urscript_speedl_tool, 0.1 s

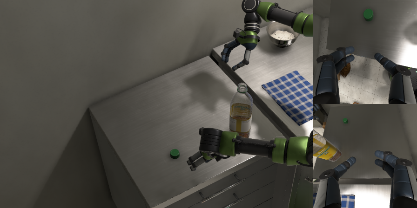R 180 1422 1518, -60 72 -35, -52 -1 86, 43, tips 0 -30 144, 12 31 146, -12 31 146. L 36 1514 1109, -41 89 19, 81 27 52, 46, tips 0 31 144, 12 -32 146, -12 -32 146. Camera 1609, -6 73 68, 100 8 0

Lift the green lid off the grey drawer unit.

speedl(in_tool([0.096, 0.014, -0.016, -0.07, 0.66, -0.18]), a=5) # right
rq_move(150) # right
set_thumb([0.000, 0.000, 0.000]) # right
set_index([0.000, 0.000, 0.000]) # right
set_middle([0.000, 0.000, 0.000]) # right
speedl(in_tool([0.105, -0.003, 0.032, 0.36, 0.32, -0.52]), a=5) # left
rq_move(151) # left
set_thumb([0.000, 0.000, 0.000]) # left
set_index([0.000, 0.000, 0.000]) # left
set_middle([0.000, 0.000, 0.000]) # left
